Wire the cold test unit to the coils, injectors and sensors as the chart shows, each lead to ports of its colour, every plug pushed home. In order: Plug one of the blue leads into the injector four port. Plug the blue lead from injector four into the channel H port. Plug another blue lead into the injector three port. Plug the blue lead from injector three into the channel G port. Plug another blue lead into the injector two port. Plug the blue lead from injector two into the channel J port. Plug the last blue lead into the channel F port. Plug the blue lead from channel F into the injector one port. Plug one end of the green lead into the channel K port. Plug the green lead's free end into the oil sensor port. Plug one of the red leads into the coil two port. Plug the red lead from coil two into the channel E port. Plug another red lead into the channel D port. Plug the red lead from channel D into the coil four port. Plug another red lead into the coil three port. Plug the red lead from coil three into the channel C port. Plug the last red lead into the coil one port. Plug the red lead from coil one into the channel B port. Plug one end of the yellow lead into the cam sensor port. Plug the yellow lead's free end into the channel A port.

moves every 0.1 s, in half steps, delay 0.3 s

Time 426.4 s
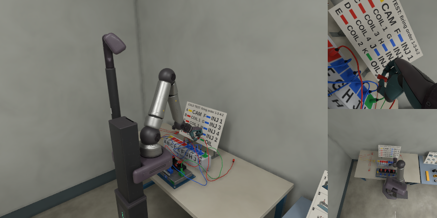C519 R552675586543590493562476575001t518534606i519556608m507545563r490543556l478542551e497550546

R410500543466502475500
R412502542466502475500
R413504540466500475500
R414506539466500478500
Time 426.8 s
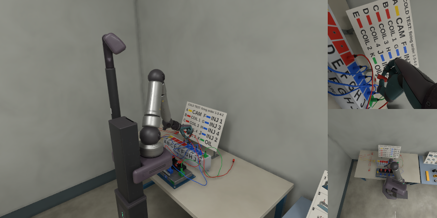C519 R538674594555580477560481578001t518535606i519556608m507545563r490543556l478542551e483553556

R416506535466500478500
R417508533468498479500
R421510534468498479500
R430512537471498482500
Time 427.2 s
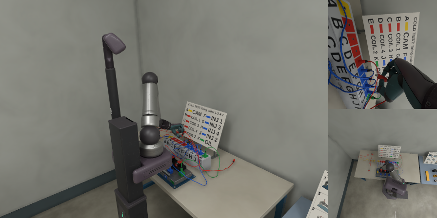C519 R525674600565566463558488581001t518535606i519556608m507545563r490543556l478542551e473558564

R454518542474498485500
R484526550478498489500
R523538558485498492500
R552546562491500495500
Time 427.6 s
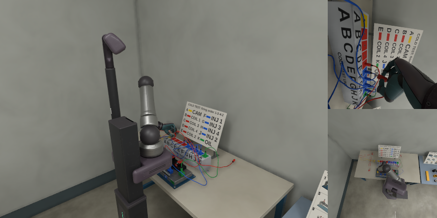C519 R514676606572552454556496583001t518535606i519556608m507545563r490543556l478542551e467566571

R567550557
R567548551
R553542537
R537532525
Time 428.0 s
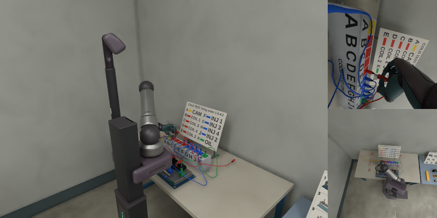C519 R520682616574546450556500583001t518535606i519556608m507545563r490543556l478542551e469576579

R519522512
R510514504
hold
hold
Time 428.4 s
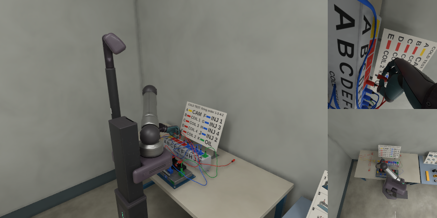C519 R527689621574546450556500583001t518535606i519556608m507545563r490543556l478542551e472583583

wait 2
Rt501517490i504483488
hold
R501498496
Rt501515492i503485490
